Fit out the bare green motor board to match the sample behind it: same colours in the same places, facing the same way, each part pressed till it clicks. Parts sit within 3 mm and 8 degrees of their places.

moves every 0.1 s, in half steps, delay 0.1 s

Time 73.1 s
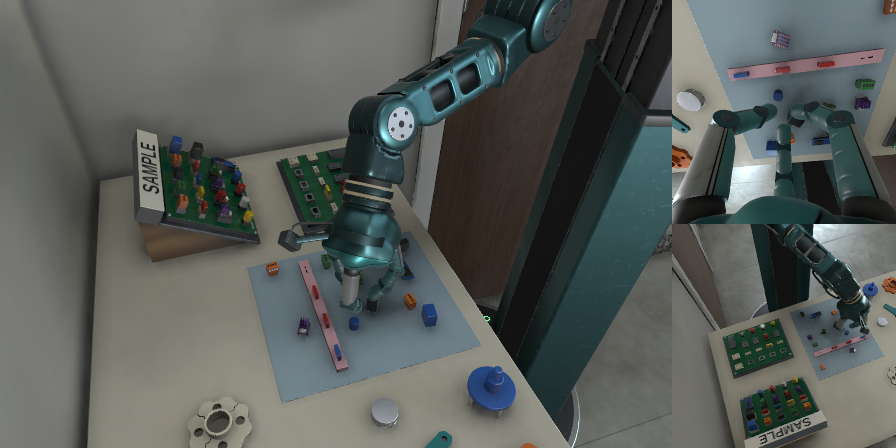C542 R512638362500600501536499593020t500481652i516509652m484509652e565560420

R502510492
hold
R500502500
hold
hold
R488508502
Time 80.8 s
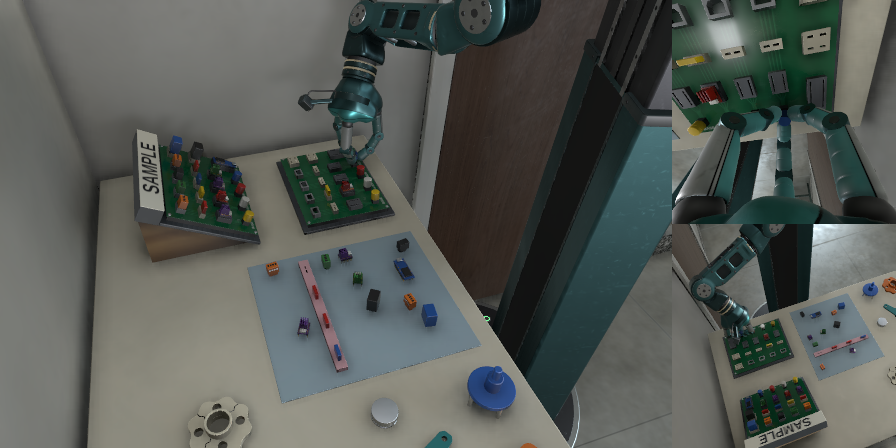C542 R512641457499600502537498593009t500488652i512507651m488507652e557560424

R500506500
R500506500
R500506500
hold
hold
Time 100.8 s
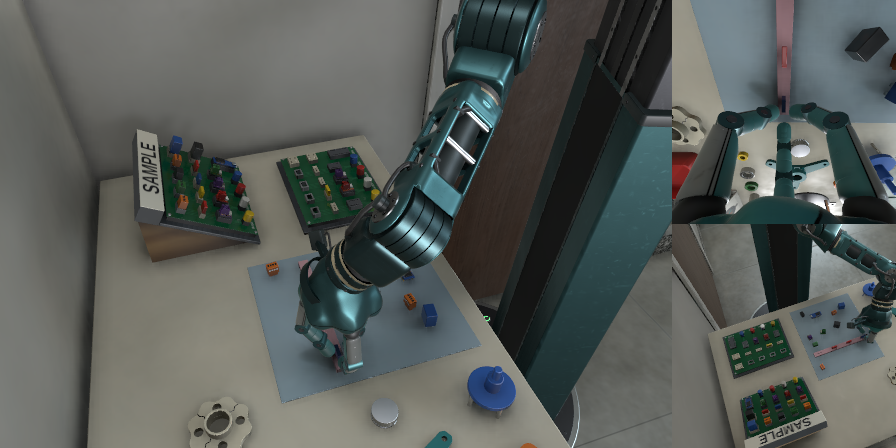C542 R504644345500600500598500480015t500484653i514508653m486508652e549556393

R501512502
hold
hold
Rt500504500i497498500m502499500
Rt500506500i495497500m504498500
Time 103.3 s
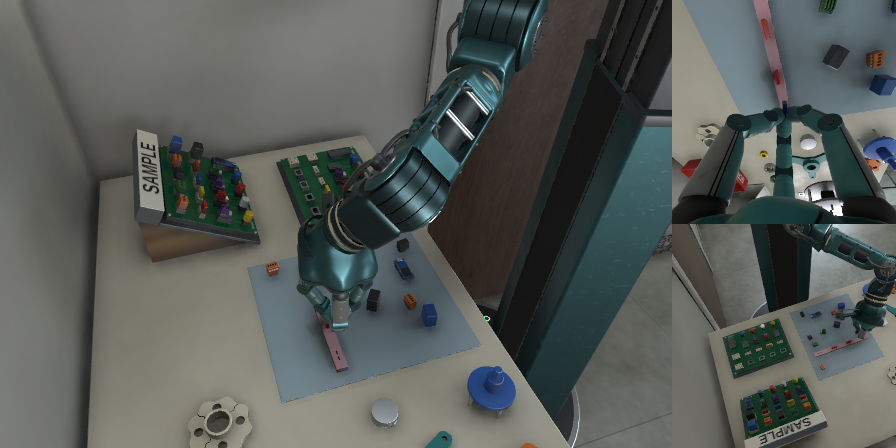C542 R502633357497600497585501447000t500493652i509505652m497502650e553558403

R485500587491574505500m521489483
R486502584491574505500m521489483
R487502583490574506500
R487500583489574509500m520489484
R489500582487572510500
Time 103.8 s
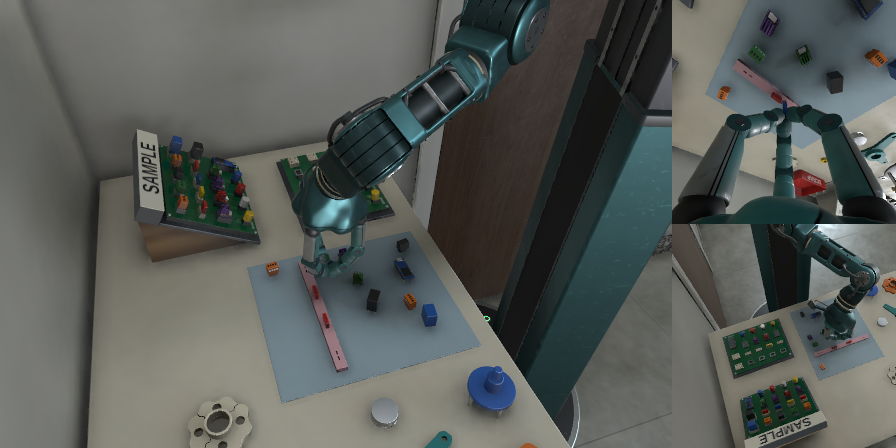C542 R498633378488599492535496406000t500493652i509505652m497502650e557560412

R491500581486572508500
R493500580484572509500
R493500580484572512500
R494502579484570512500i470484476m520490485
R494500579484570512500
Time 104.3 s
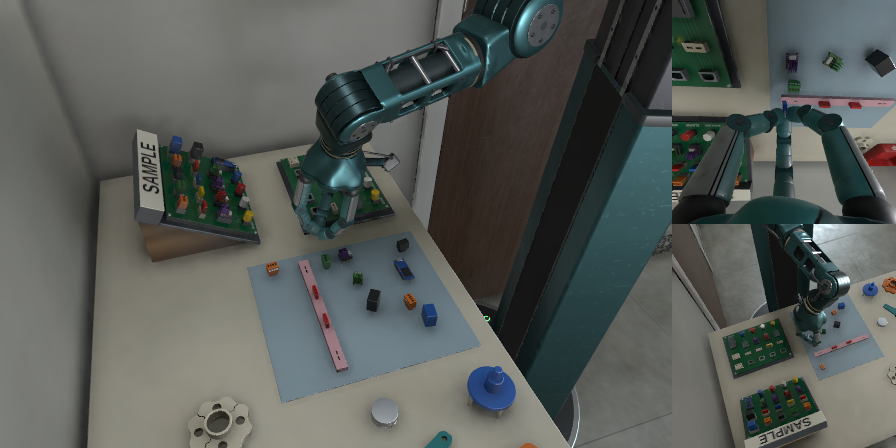C542 R495633399473596489474482405000t500493652i509505652m497502650e563560418

R496500578483570510500
R499500579483572510500
R499500579483572507500t500522485i470484475m520490485
R501500578484572504500i470484475m519490485
R501500578484572500500i470484475m519490486
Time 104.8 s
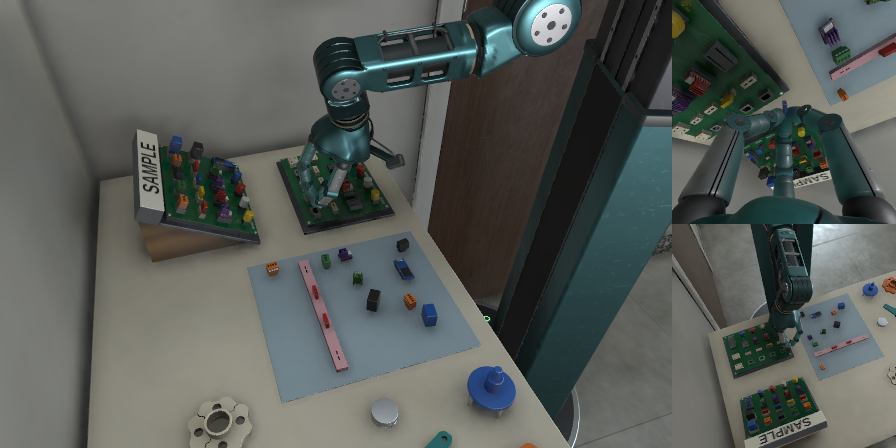C542 R494633419461592496425466443000t500493652i509505652m497502650e568560418

R502500577484570496500t500520487i472485479m517492489
R502500577481570488500t500516490i477488484m511495493
R503500574482568480500i477488484m512495493
R502502568482562473500t500518489i475487482m513494491
R501508559484554468500i475487482m513494491
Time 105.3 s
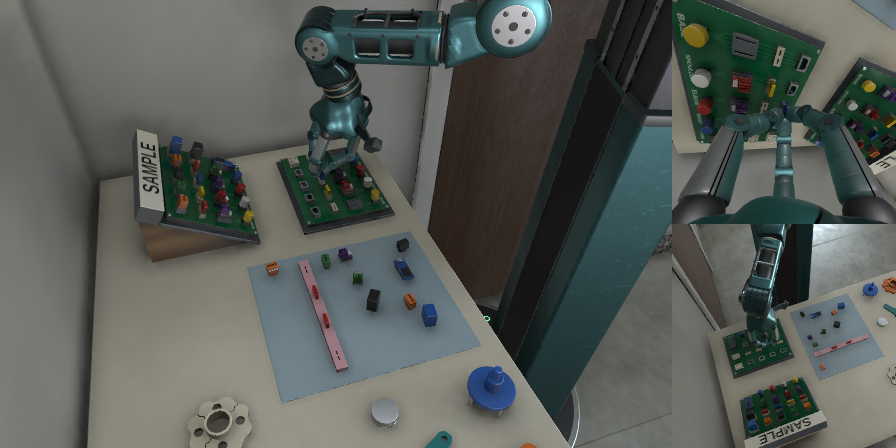C542 R496634438473596502404472501000t500492652i509505652m497502650e556560419

R499516539488538467500t500517490i477488484m512495493
R499522523492522470500t500519488i474486481m514494491
R500518509495508480500t500518489i475487482m513495492
R499510503t500517490i476488483m512495493
Ri476488483m512495493
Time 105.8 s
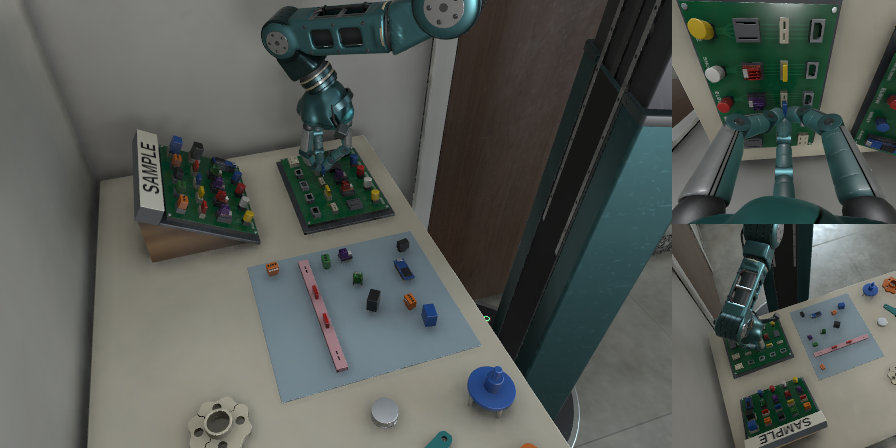C542 R496638444493600499403494521000t500492652i509505652m497502651e541557426

R501500497500500500500i476488483m512495493
Ri476488483m512495493
Ri476488483m512495493
R498502501i476488483m512496493
R496508505494500494500i476488483m512496493
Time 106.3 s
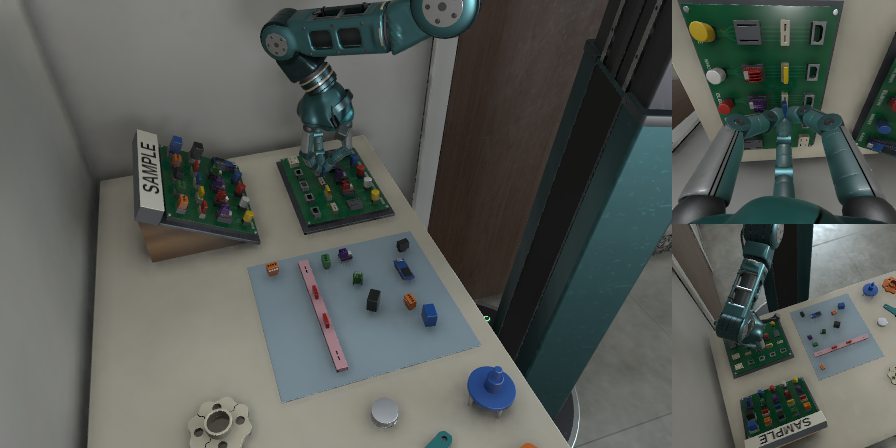C542 R496638444493600499403494521000t500492652i509505652m497502651e541557426

R492512507491500489500i476488483m511496493
R492512507i476488483m511496493
R497512502i476488483m511496493
R502512499t500518489i476488483m511496493
R502510499i476488483m511496494
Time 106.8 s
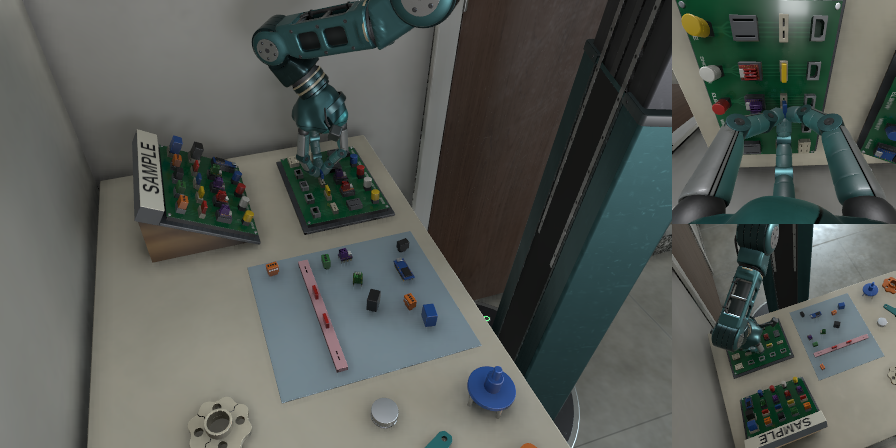C542 R495641445498600495402499522000t500492652i509505652m496502651e534555429

R500510500i476488483m511496494
R500512500t500520487i473487480m514494491
R500510500t500522486i471485477m517493489
Rt500524484i469484474m519491486
Ri469484475m519491487
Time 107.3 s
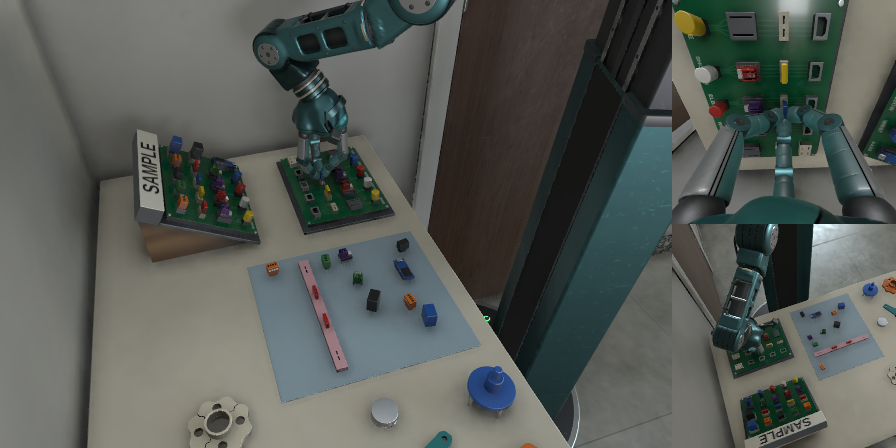C542 R495642445498600495402499522000t500493652i509505652m497502650e533554429

Ri469484475m519492487
Ri469484475m518492487
R501508497i469484475m518492487
R501512497i469484475m518492488
R501514497i469484475m518492488
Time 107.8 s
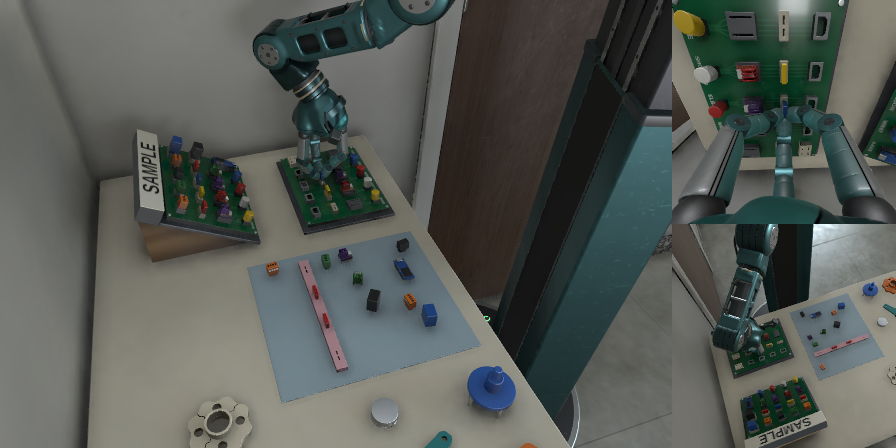C542 R495643445498600495402499522000t500493652i509505652m497502650e533554429

R502514499i469485475m518492488
R501512497i469485475m518492488
R501512497i469485475m518492488
Ri469485475m518492488
Ri469485475m518492488
Ri469485475m518492488
R501504497i469485475m518492488
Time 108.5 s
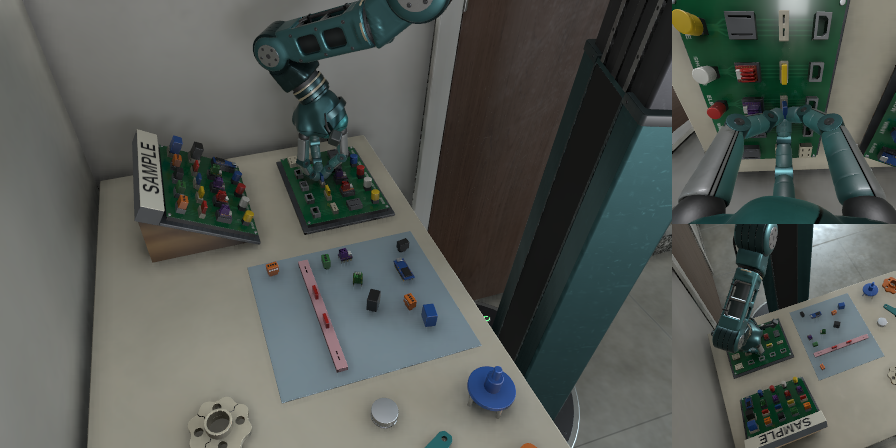C542 R495643445498600494402499522000t500493652i509505651m497502651e532554430

R501498497i469485475m518492488
R501496497i469485475m518492488
R500496500i469485475m518493488
R500496500t500519488i474488482m512496493
Ri474488481m512496493
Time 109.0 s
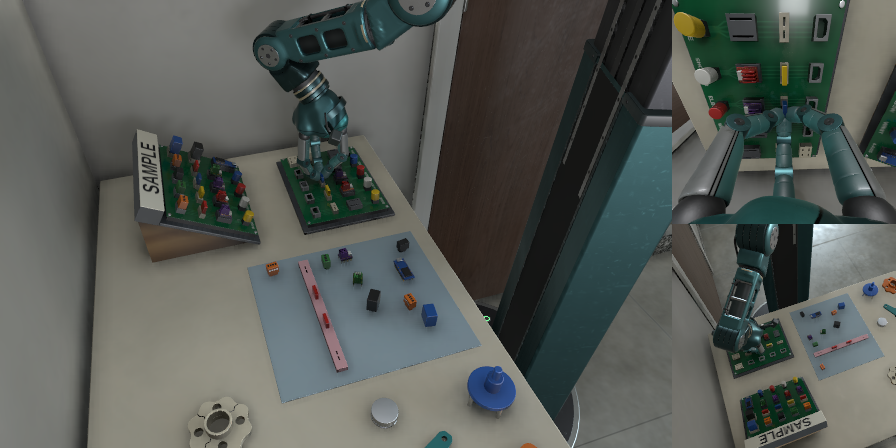C542 R495643445498600495402499522000t500493652i509505652m497502651e533554429

Rt500521486i471487478m514494491
Rt500523484i469485475m517493488
Rt500519488i475488482m514494491
Rt500507496i491496495m505498497
Rt500499500i501500500m499500500
Rt500499500m499501500
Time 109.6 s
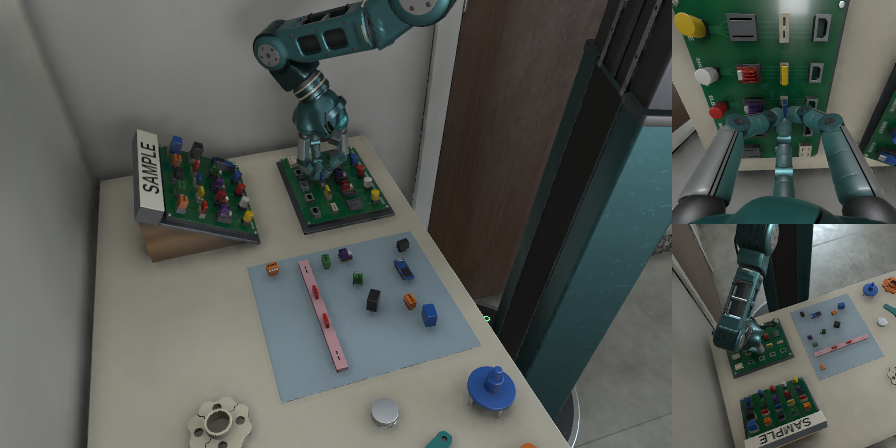C542 R495642445498600495402499522000t500491652i510506653m496502651e533554429

Rt500499500i501501500m498501500
Rt500498499i501501499m498501500
Rt500496499i503502499m494503500
Rt500495500m494504501
Rm494503501
Rt500499501i500500501
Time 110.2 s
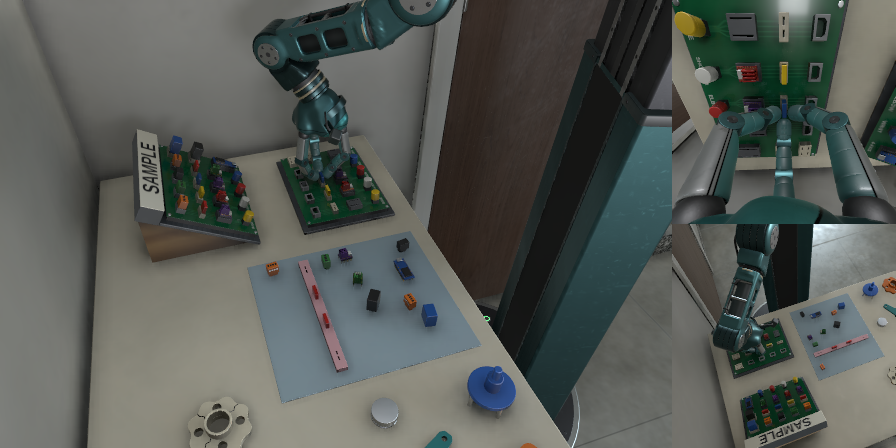C542 R495642445498600495402499522011t500485652i514508652m490506651e533554429

Rm498501501
R501492495
R501484490t500503500i498499500m501499501
R501482490501500502500t500505500i495497500m504498500
R501484495502496503500t500505500m505497500
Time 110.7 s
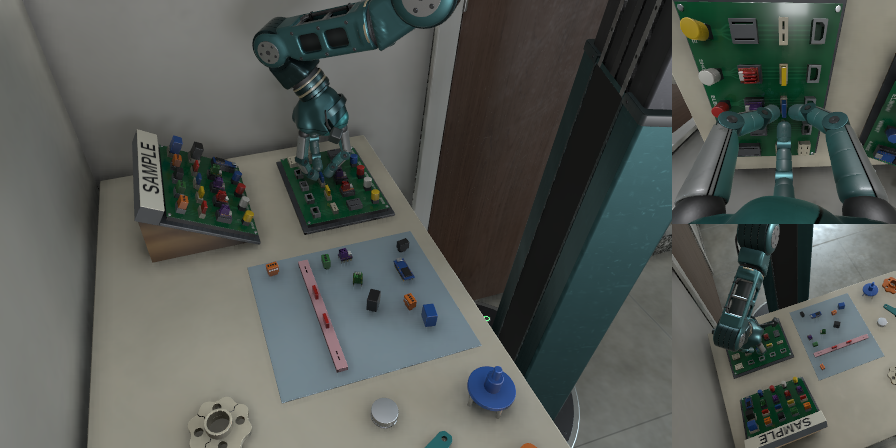C542 R495640443498600495402499522010t500488653i512507653m489507653e536555428

R502490496503480501500t500505500i495497500m505497500
R503496498502462496500t500505500i495497500m505497500
R503500498504452495500i497498499m503498499
R502500496505452497500t500508496i489494494m511494494
R504500495504452500500t500505497i493496496m507496496
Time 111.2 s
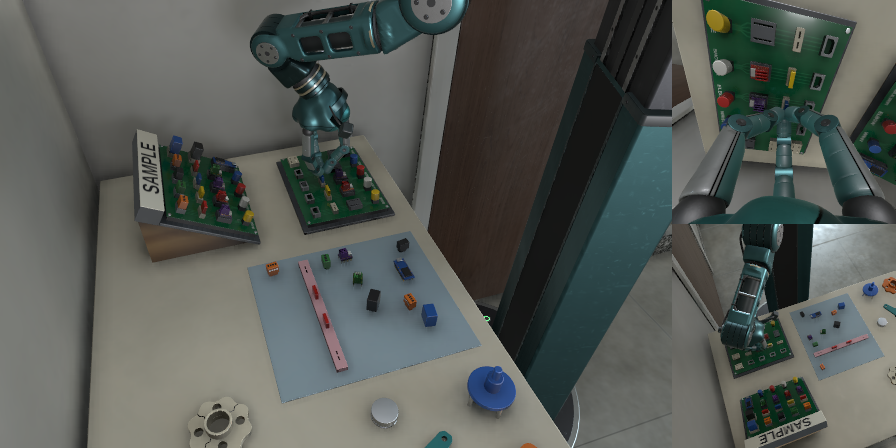C542 R496638443500600497400500495000t500492653i508504653m493504653e537556425

R504502495504454500500
R503506498503470501500
R502512499503488501500t500505498
R500516500
R500520500
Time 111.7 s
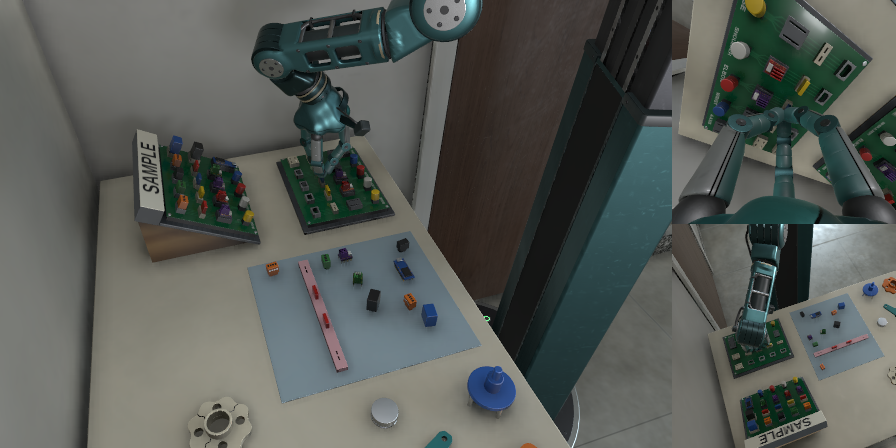C542 R497639442500600500405500469000t500492653i507504653m494504653e539557423

R500520500i495497497m505497497
R502522499t500504498i495497498
hold
hold
Ri496498498
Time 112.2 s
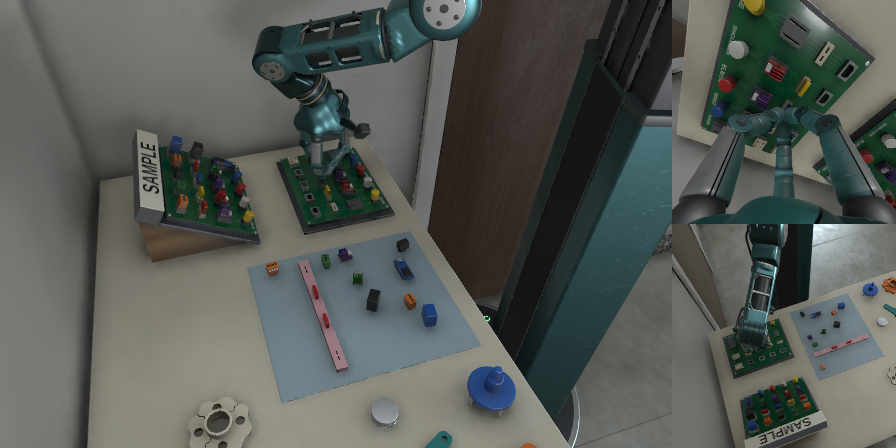C542 R496640442499600500405500469000t500492653i506504652m494504652e539557423

R502518499500502500500m504498499
R499496489500506509500t500500498i500500499m500500499
R496474472502512520500t500492500i507504501m493504501
R491468440502524524500t500487500i511506501m489506501
R490478409498532522500m490506501
R496492392495536519500t500494500
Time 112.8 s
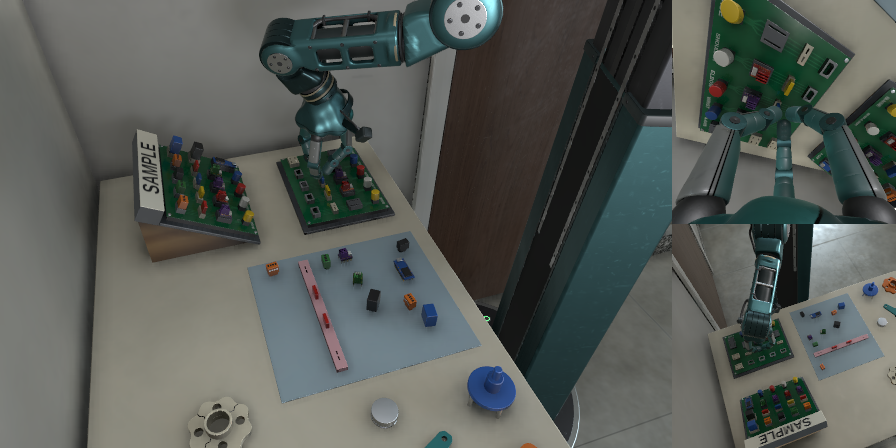C542 R495635434487599503403488480016t500483653i514508652m486508652e549559419

R500500387492538514500
R504502390492536509500
R508500392489536504500
R515500397488536491500t500501500i499500500m501500500
R516504406488534479500
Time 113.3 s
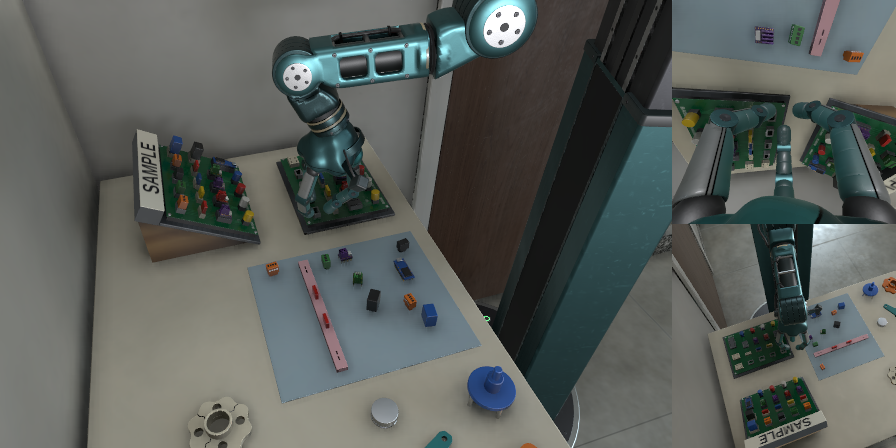C542 R495635406479598503403479512025t500479653i518510653m482510653e553560416

R511510430490524471500
R506514458494516469500
R501512481497508479500
R500508496
hold
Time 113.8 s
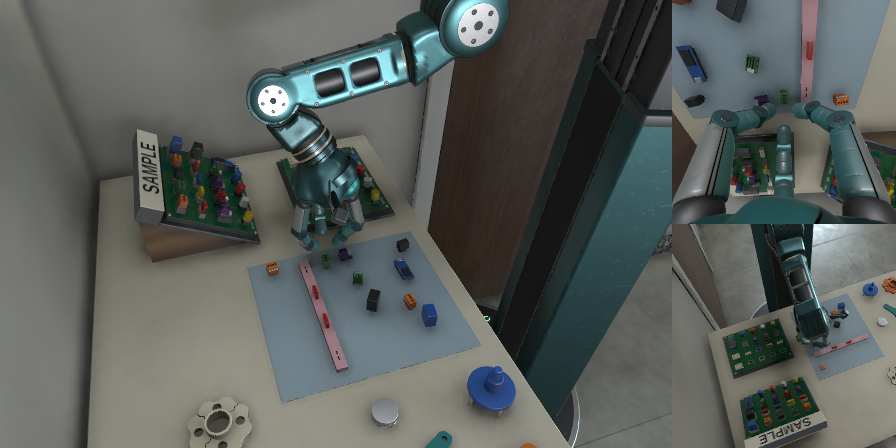C542 R498638393500600501404499528023t500480652i517510653m483510653e542558412

hold
R500500500
hold
hold
hold
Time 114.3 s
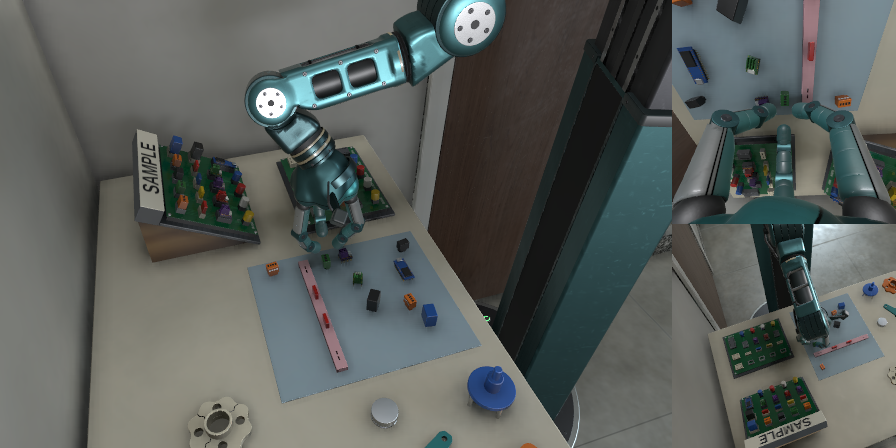C542 R498638394500600500404500528023t500480652i517510653m483510653e542558412

R501516495
R501530490
R501536490499500498500
R500532496
R500526500
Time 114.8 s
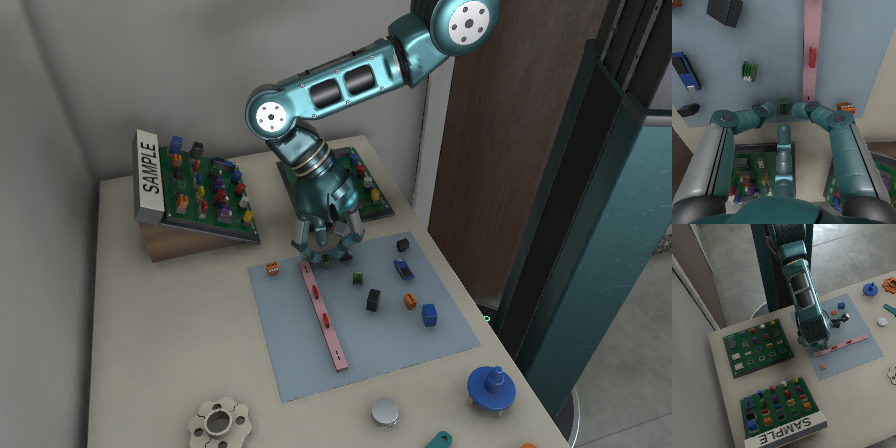C542 R498644392500600500404500528023t500480652i517510653m483510653e538556411

R501518502
R500510500
hold
hold
Rt500503500i497498500m503498500
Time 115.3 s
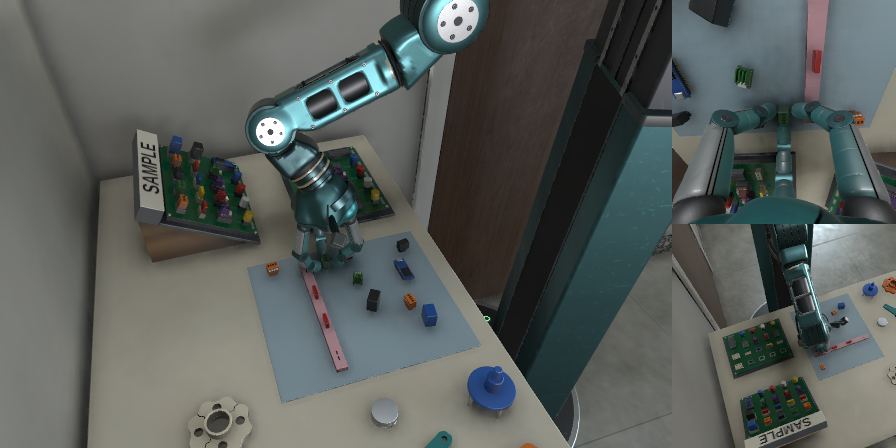C542 R498647392500600500404500528023t500480652i517510653m483510653e536556411

Rt500505500i495497500m505497500
Rt500505500i495497500
Rt500505500i495497500m505497500
Rt500501500i499499500m505497500
Rm505497500
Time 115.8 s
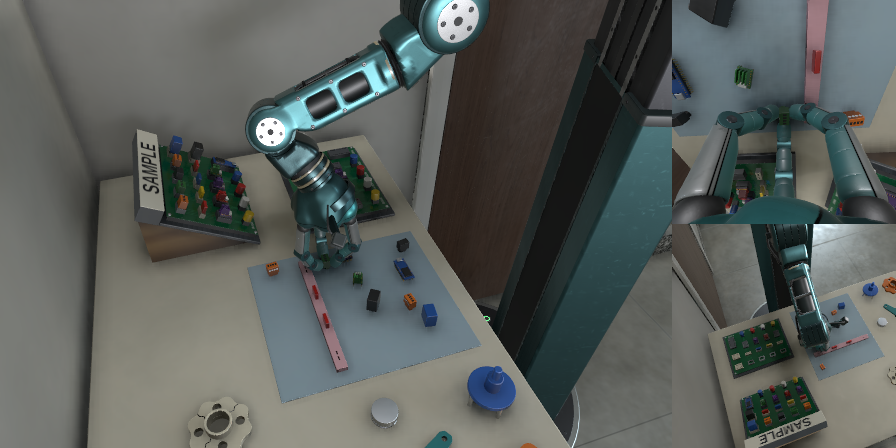C542 R498647392500600500404500528012t500485653i513508654m488507653e536556411

Rt500504498i495497497m503498498
Rt500508497i490494495m506496496
Rt500508497i489493495m507496495
Ri490494495
hold
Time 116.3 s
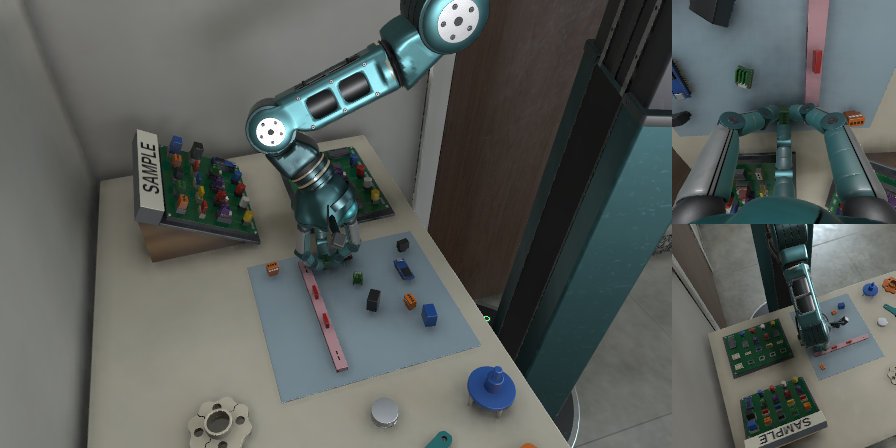C542 R498647392501600500404501528009t500486653i512507653m490506652e536556411

Ri490494495
Rt500508496
R500496500501500502500i490493494m507496496
R498472501499500505500i490493494
R499446507499500510500i490493494
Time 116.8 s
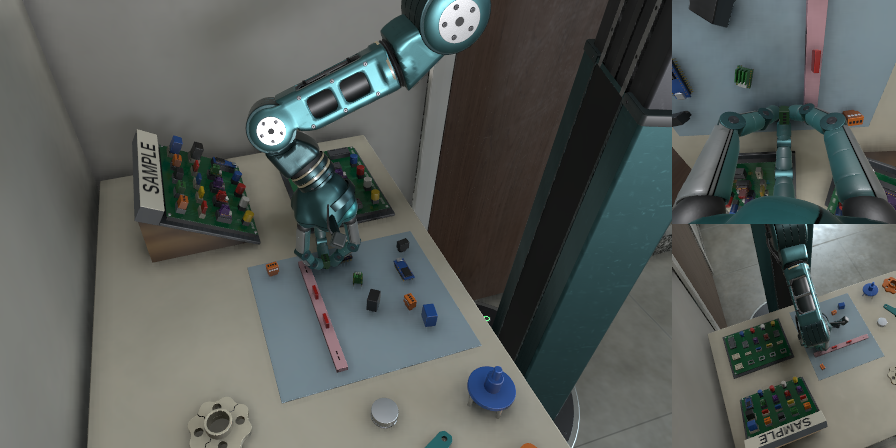C542 R498643392498600499404498528009t500486653i512507653m490506652e539557411

R493440536497498515500t500508496i490493494m508495495
R487454570496496521500t500509496i488492494m509495495
R483476592497496527500i488491493
R484492601499496531500i488491493
R485500603504496528500i488491493
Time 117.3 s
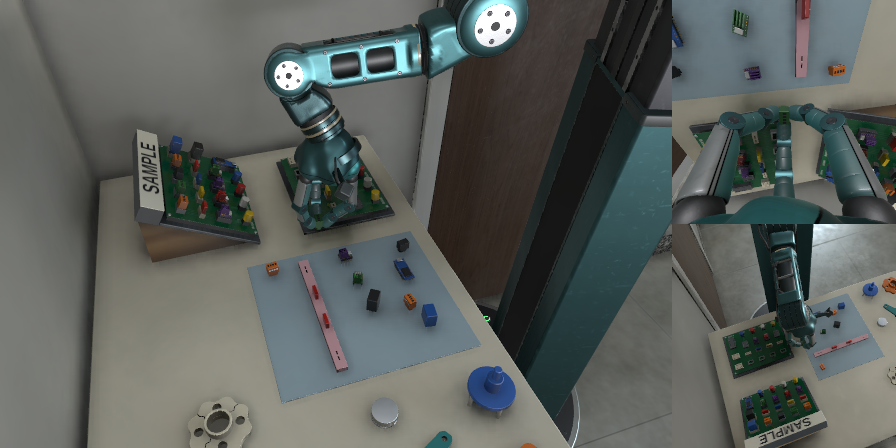C542 R494635409480598496405481526009t500486653i512507653m491505652e553560417

R484500601506496519500i488491493
R481502592505496497500i488491493
R481506580501494474500i488491493
R485510555499494466500i488491493
R491514528498496469500t500510495i488491493
